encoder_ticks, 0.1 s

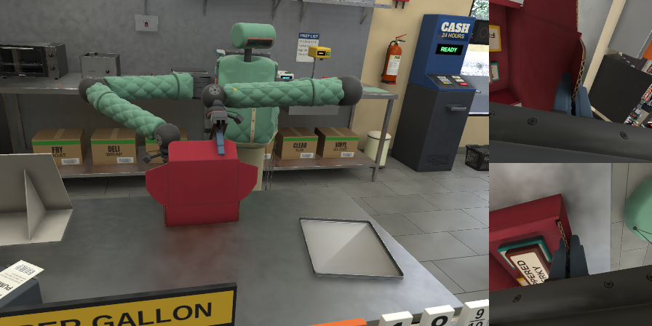R joints 96 50 -102 104 98 -77 -53, 771 -228 855, -4 14 -99, -96 -26 0, 2. L joints 103 18 -96 98 56 -90 6, 872 -68 1050, 69 19 -70, 67 19 72, 2. Torso joints 562. Base. Camera 1923 1 1445, -93 1 -38, -2 100 6
3135,2613,889,3231,3161,1177,1449,2,3223,2257,953,3166,2683,1025,2115,2,562,0,0,2048

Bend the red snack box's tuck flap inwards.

3136,2613,889,3232,3160,1177,1449,0,3231,2248,901,3208,2545,1004,2186,0,562,0,0,2048
